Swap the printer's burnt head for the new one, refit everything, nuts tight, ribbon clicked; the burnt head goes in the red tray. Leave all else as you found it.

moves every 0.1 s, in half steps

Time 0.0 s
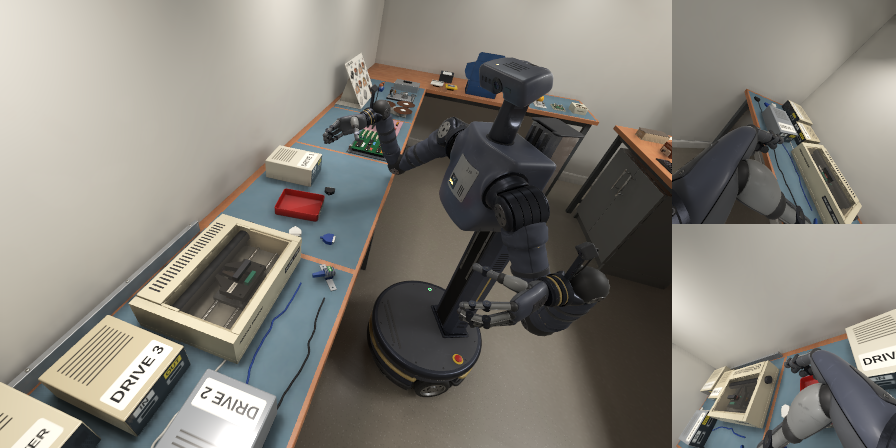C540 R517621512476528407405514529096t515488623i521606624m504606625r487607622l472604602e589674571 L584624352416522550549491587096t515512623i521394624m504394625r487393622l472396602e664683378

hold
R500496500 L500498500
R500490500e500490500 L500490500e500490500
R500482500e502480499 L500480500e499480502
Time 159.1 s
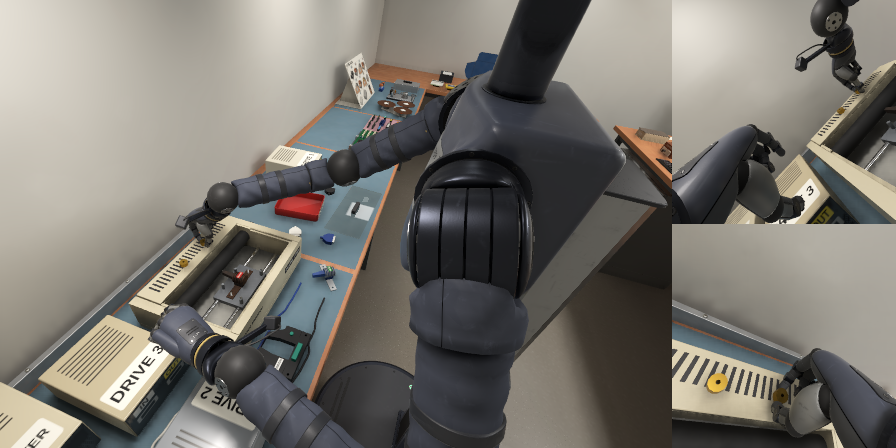C540 R422664413500600500419500559007t516532623i516564624m506543571r490540563l479540557e517605430 L438649332449582525564556448040t515491624i515416626m506456574r490460566l478461560e541621258

R500494500t499482502i498515502r500500502
R500486500500498500500t500481501i499520501m500500502r500500501l500500501
R502472499500492500500t500489500i500513500
R507456496500478500500i500504500r500500501
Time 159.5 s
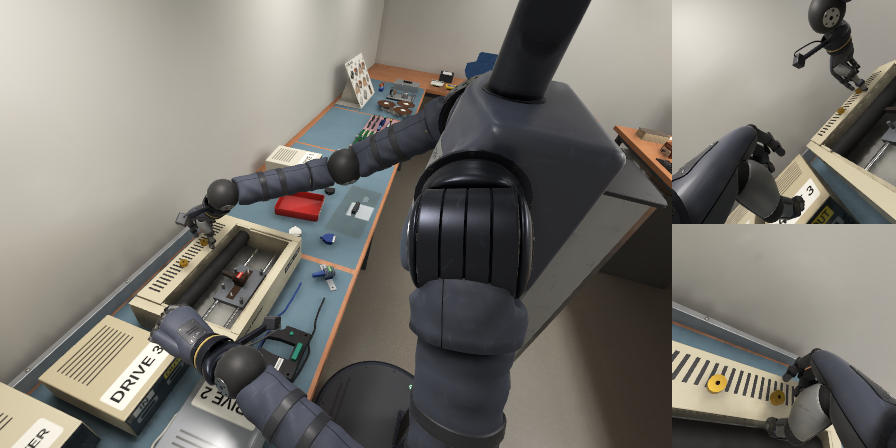C540 R422662413500600500419500558035t515513625i514582626m506543574r490540565l478539559e517605431 L438649332449582525564556448040t515491624i515416626m506456574r490460566l478461560e541621258

R512452492501462502500t500501500
R517464488503446501500
R523480487503436501500
R524492484501432504500e527492559
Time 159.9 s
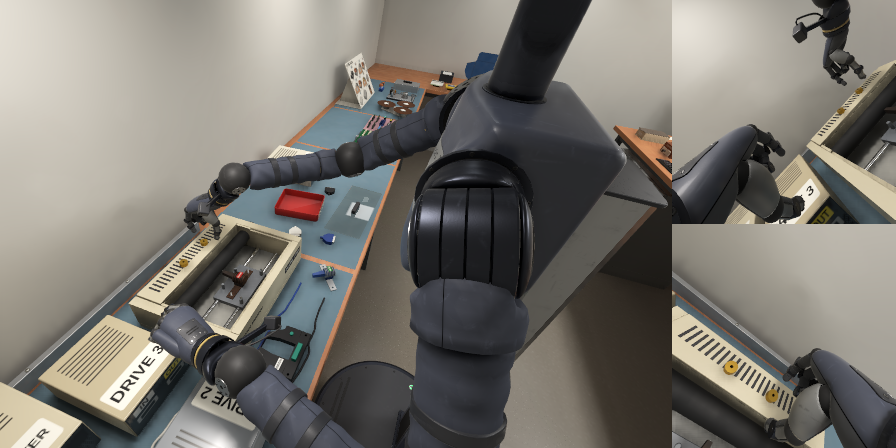C540 R426653411499600501403498522036t515512625i514582626m506543575r490540566l478539559e522605442 L438649332449582525564556448040t515491624i515416626m506456574r490460566l478461560e541621258

R524500484502432506500e524488555
R524500482504432505500
R528500481506432506500
R529500480509432508500
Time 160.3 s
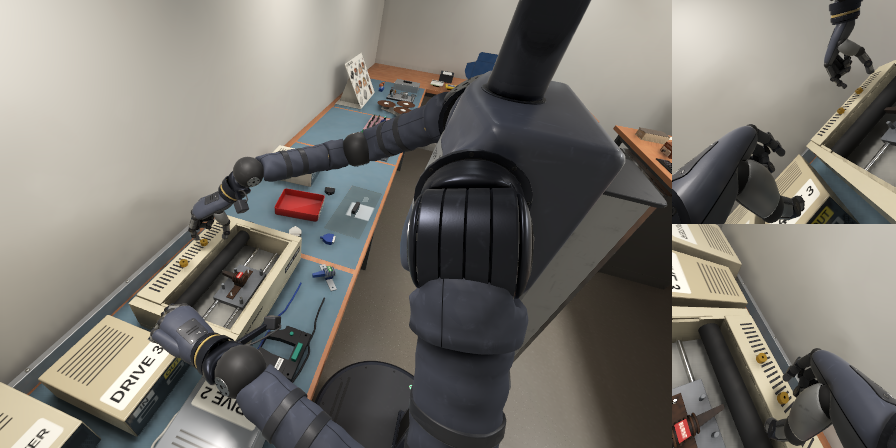C540 R431653407494600503403495477036t515512625i514582626m506543575r490540566l478539559e527602453 L438649332449582525564556448040t515491624i515416626m506456574r490460566l478461560e541621258

R533500477509432510500
R535500477512432513500
R538500474517434516500
R544502472521440519500
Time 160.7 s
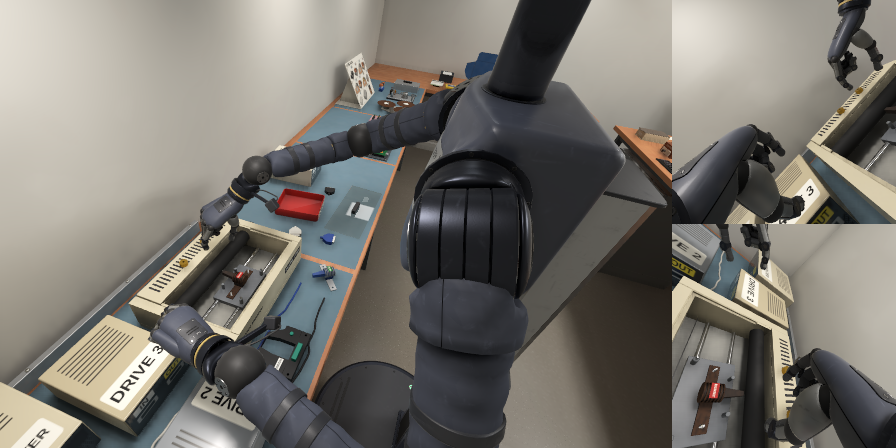C540 R439653402481598507432492427036t515512625i514582626m506543575r490540566l478539559e529598459 L438649332449582525564556448040t515491624i515416626m506456574r490460566l478461560e541621258

R549508468524446524500
R554522464526454530500
R552540465525464532500
R540558473519476528500
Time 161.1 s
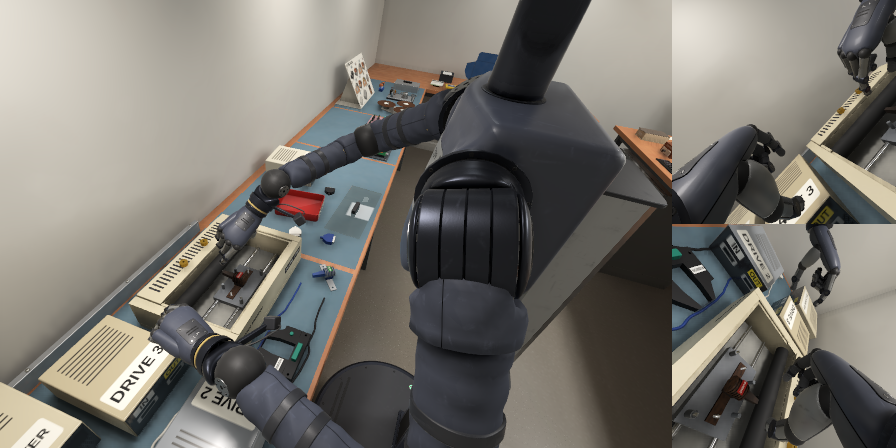C540 R448656395460590514460497408036t515512625i514582626m506543575r490540566l478539559e535601462 L438649332449582525564556448040t515491624i515416626m506456574r490460566l478461560e541621258

R526562483512488519500
R512546492
R503524497503498501500
R500508500
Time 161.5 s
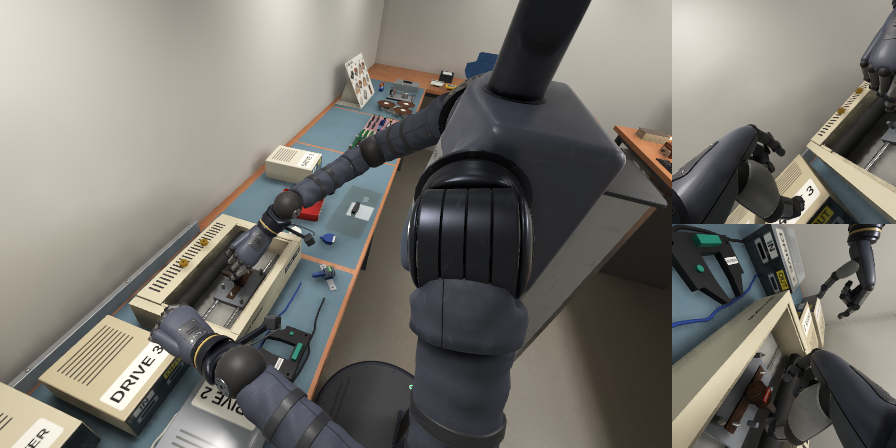C540 R452667392448584517469500405036t515512625i514582626m506543575r490540566l478539559e539606460 L438649332449582525564556448040t515491624i515416626m506456574r490460566l478461560e541621258

R498502501500500500500
hold
hold
R500512500t500504500i500496500
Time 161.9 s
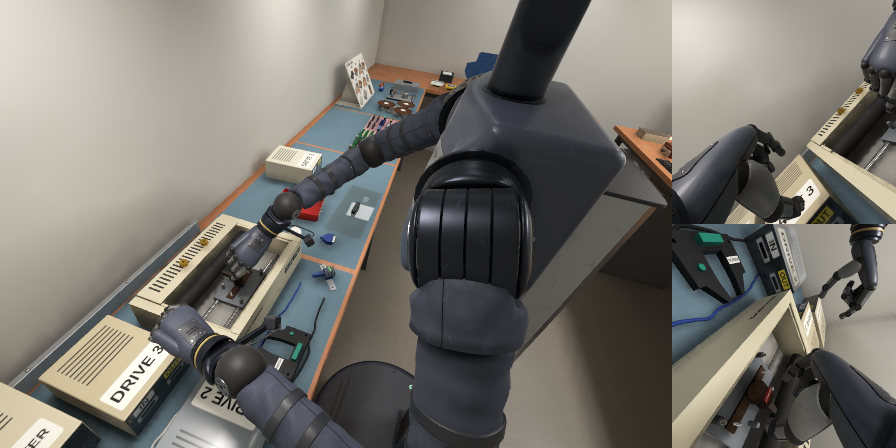C540 R452668392448584517469500405036t515512625i514582626m506543575r490540566l478539559e539606460 L438649332449582525564556448040t515491624i515416626m506456574r490460566l478461560e541621258

R500524500
R500530500t500504500
R500530500t500504500i500494500
R500526500t500504500i500493500
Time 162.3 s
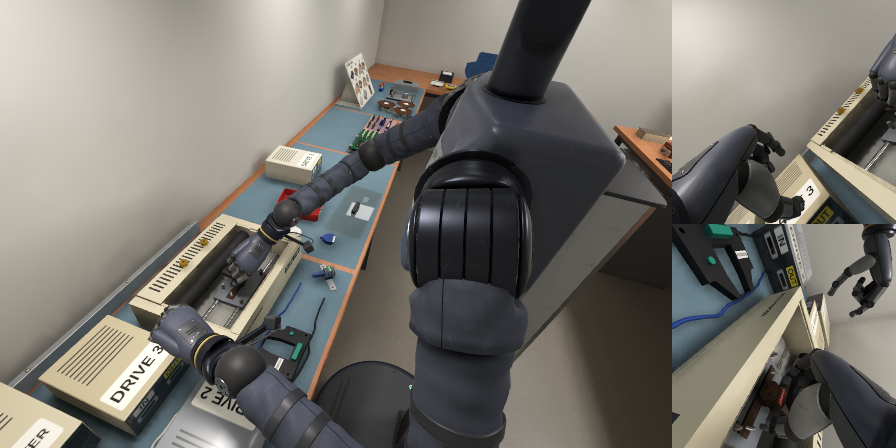C540 R452674392448584517469500405028t515517625i514576626m506543575r490540566l478539559e539608458 L438649332449582525564556448040t515491624i515416626m506456574r490460566l478461560e541621258

R500518500t500504500i500493500
R500510500t500504500i500492500
Rt500505500i500492500
Rt500505500i501492500
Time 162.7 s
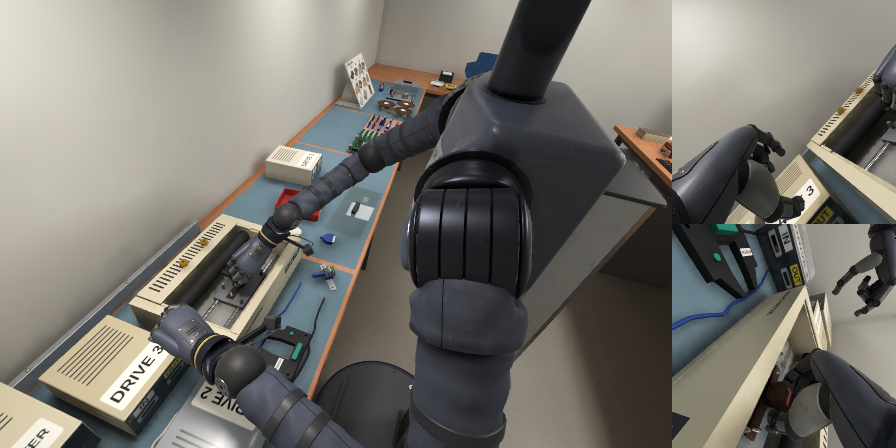C540 R452676392448584517469500405018t515522625i515567626m507543575r490540566l478539559e539609457 L438649332449582525564556448040t515491624i515416626m506456574r490460566l478461560e541621258

Rt500505500i501492500
Rt500505500i500498499
Rt500503500
Rt500507498i501489497m500500499
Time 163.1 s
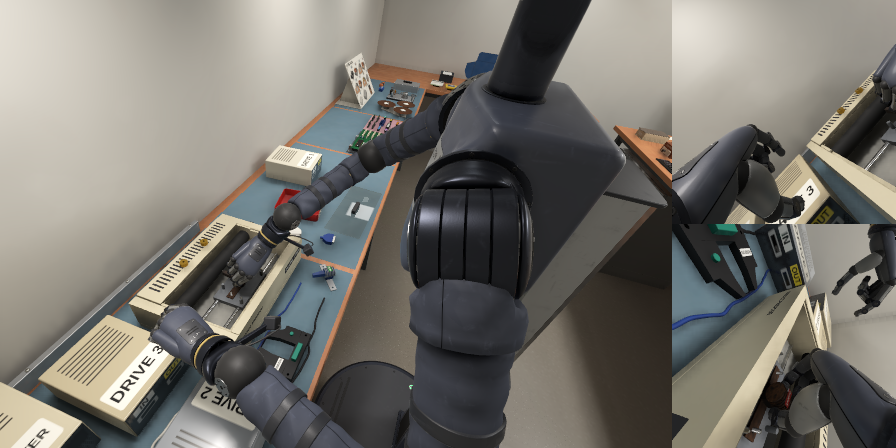C540 R452676392448584517469500405014t515526625i515566626m507543575r490540566l478539559e539609457 L438649332449582525564556448040t515491624i515416626m506456574r490460566l478461560e541621258

Rt501513496i503482495m500500497r500500497l501500497
Rt501517495i504477493
Rm500500497
R503498501m500500497r500500497l501500498
R503494501i503480493m500500497l500500498
